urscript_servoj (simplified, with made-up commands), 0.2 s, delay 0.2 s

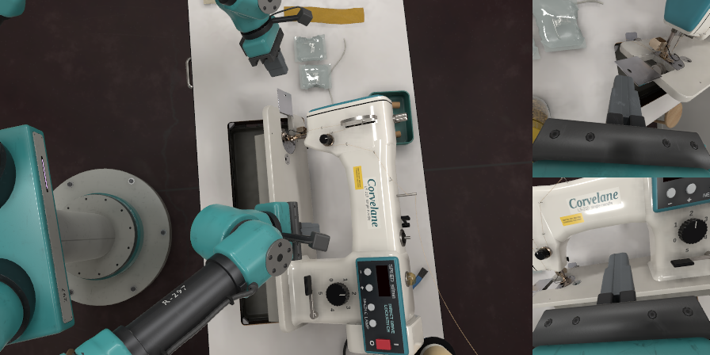R joints -13 34 93 106 -31 72, 705 -134 1042, 70 -11 -71, -14 -99 1, 0. L joints 5 48 80 34 41 128, 737 221 884, 29 -63 -72, -42 -76 49, 0. Camera 629 -118 1834, 3 11 -99, 98 -22 1
right: servoj([-0.2254, 0.5862, 1.6279, 1.8514, -0.5356, 1.2588])
right: rq_move(255)
left: servoj([0.0881, 0.8433, 1.3876, 0.5887, 0.7157, 2.2408])
left: rq_move(255)

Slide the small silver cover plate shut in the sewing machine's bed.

right: servoj([-0.2211, 0.5867, 1.6275, 1.8588, -0.5301, 1.2509])
left: servoj([0.0832, 0.8508, 1.3921, 0.5882, 0.7025, 2.2420])
